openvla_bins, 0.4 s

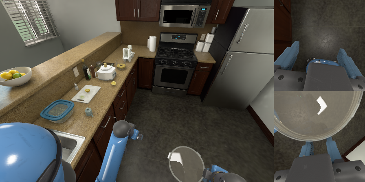R 335 406 550, 14 48 86, 48 -80 37, 33. L -22 260 694, 19 43 88, 91 25 -32, 94. Base. Head 25 38. Camera 1767, 0 -79 -62

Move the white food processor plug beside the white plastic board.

128 128 128 128 128 128 4 128 128 128 128 128 128 255 144 123 132 128 128
